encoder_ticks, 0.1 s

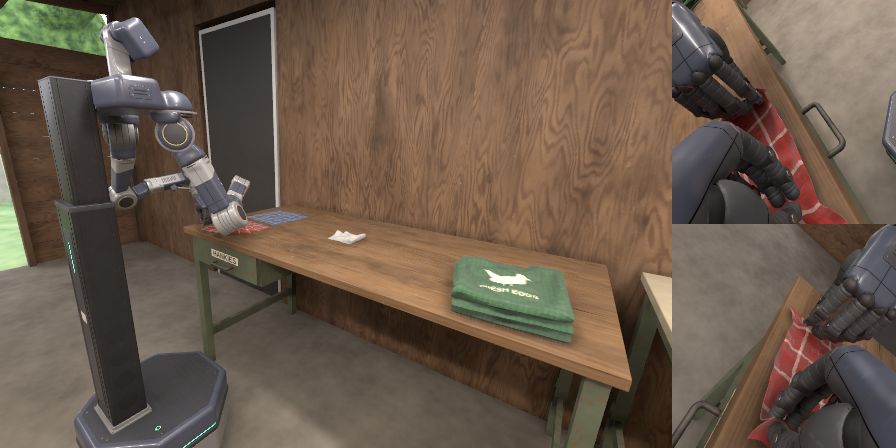R joints 29 28 -71 91 53 -73 -46, 378 37 838, 0 0 -100, 1 100 0, 0, tips 16 43 122, 21 57 125, 4 56 124, -12 53 122, -28 55 109. L joints 75 29 -78 93 66 -93 -80, 377 199 838, 0 -1 -100, 0 100 -1, 2, tips 16 -41 122, 21 -57 124, 4 -59 125, -12 -56 121, -27 -58 109. Torso joints 625. Base. Camera -404 -1193 1243, 77 59 -26, 61 -79 2
2375,2370,1235,3085,2652,1220,1522,0,16,43,122,21,57,125,4,56,124,-12,53,122,-28,55,109,2897,2383,1166,3108,2801,986,1137,2,16,-41,122,21,-57,124,4,-59,125,-12,-56,121,-27,-58,109,625,0,0,2048

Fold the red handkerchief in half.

2367,2384,1247,3106,2659,1198,1545,0,16,47,121,20,52,124,4,56,124,-12,53,122,-28,55,109,2885,2396,1182,3129,2815,969,1163,3,15,-38,124,21,-56,125,4,-56,125,-12,-51,121,-27,-53,109,625,0,0,2048
